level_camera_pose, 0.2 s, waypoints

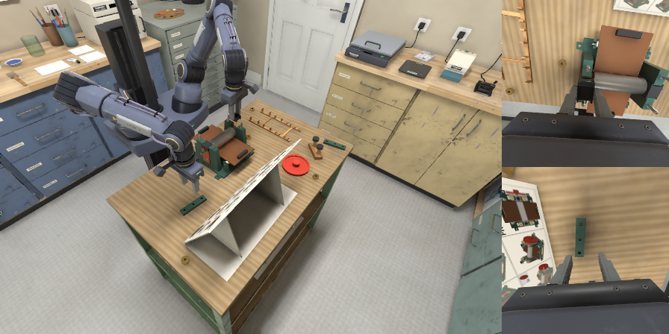R -186 673 519, -1 100 1, -80 -1 60, 46. L -44 601 837, 0 100 0, -60 0 -80, 28. Base. Camera 777, 3 74 67, 100 -4 0
R454668380499600501420499560046 L489650459500600500440500420028 B500500500

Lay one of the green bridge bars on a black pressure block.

R455675377500600500430500572046 L489655459500600500437500422019
